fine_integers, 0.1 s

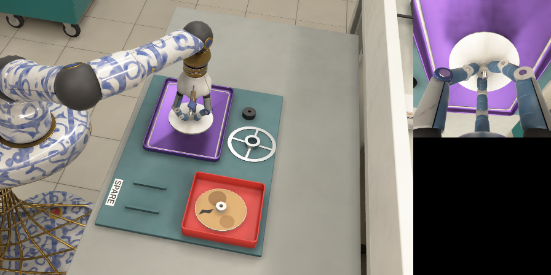R 497 -83 32, 0 1 -100, -70 72 1, 18, tips 0 -14 146, 17 10 146, -14 9 146. Base. Camera 229 -1126 1057, 20 67 -72, 97 -23 6
49724,-8324,3224,-11793,29072,146,1767,0,-1390,14592,1734,959,14567,-1446,852,14626,0,0,0

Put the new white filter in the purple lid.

49738,-8325,3186,-11792,29076,153,429,0,-1462,14578,1832,965,14555,-1527,855,14611,12,10,0
